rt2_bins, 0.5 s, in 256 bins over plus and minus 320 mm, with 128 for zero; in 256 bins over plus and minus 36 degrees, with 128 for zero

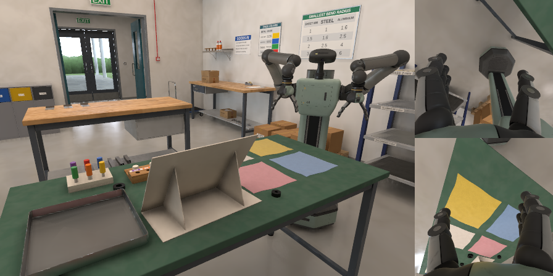R 536 -159 231, 0 0 -100, 0 100 0, 126, tips 0 -75 145, 23 74 147, 0 74 147, -23 74 147. L 428 230 195, 0 0 -100, 0 -100 0, 126, tips 0 76 145, 23 -74 147, 0 -74 147, -23 -74 147. Base. Camera 2193 75 537, -86 -40 -30, -42 91 0

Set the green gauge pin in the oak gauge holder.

0 128 128 128 128 128 128 0 128 128 128 128 128 128 128 128 128 128 128 128 128 128 128 128 128 128 0 128 128 128 128 128 128 128 128 128 128 128 128 110 71 170
